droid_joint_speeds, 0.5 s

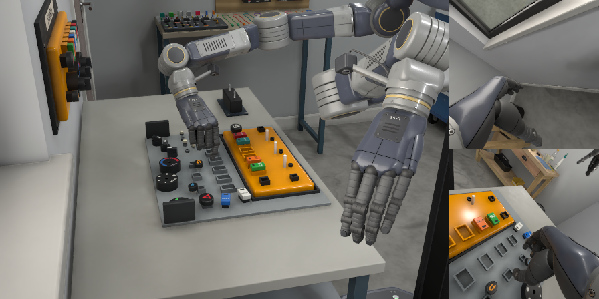R joints 12 82 -88 27 121 -89 -99, 594 -93 96, -1 0 -100, -38 93 0, 28, tips 15 17 125, 15 77 125, 6 43 74, -10 40 66, -21 39 59. L joints -1 82 58 92 -58 -93 -35, 473 506 282, 0 0 -100, -73 -68 0, 96, tips 15 12 123, 21 -106 124, 4 -106 125, -13 -107 122, -28 -104 102. Torso joints 609. Base. Camera 785 1051 673, -18 -88 -45, -98 21 -1

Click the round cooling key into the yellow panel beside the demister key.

[-0.22, -0.12, 0.02, -0.20, -0.02, 0.55, 0.54, 0.70, 0.000, 0.000, 0.000, 0.000, 0.000, 0.000, 0.000, 0.000, 0.000, 0.000, 0.000, 0.000, 0.000, 0.000, 0.000, 0.00, 0.00, 0.00, 0.00, 0.00, 0.00, 0.00, 0.00, 0.000, 0.000, 0.000, 0.000, 0.000, 0.000, 0.000, 0.000, 0.000, 0.000, 0.000, 0.000, 0.000, 0.000, 0.000, -0.002, 0.000, 0.000, 0.000]
